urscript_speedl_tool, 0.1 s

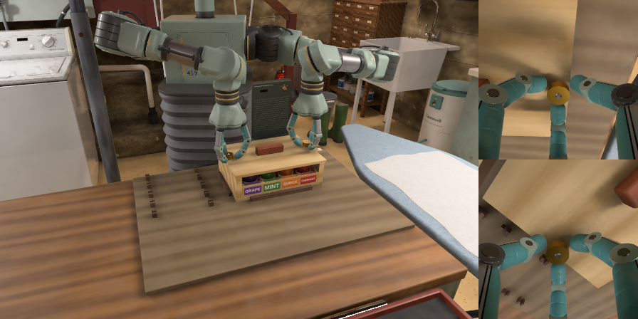R -33 438 847, 0 100 0, 54 0 -84, 30, tips 0 -23 147, 20 11 146, -20 12 147. L 192 438 921, 0 100 0, 64 0 77, 30, tips 0 23 147, 20 -11 146, -20 -12 147. Base. Camera 549, 0 47 88, 100 1 0

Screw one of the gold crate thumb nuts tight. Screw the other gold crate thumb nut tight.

speedl(in_tool([0.000, 0.000, 0.000, 0.00, 0.00, 0.00]), a=5) # right
rq_move(200) # right
set_thumb([0.000, 0.000, 0.000]) # right
set_index([0.000, 0.000, 0.000]) # right
set_middle([0.000, 0.000, 0.000]) # right
speedl(in_tool([0.000, 0.001, -0.006, 0.00, 0.00, 0.00]), a=5) # left
rq_move(201) # left
set_thumb([0.000, 0.000, 0.000]) # left
set_index([0.000, 0.000, 0.000]) # left
set_middle([0.000, 0.000, 0.000]) # left
set_base([0.000, 0.000, 0.00])
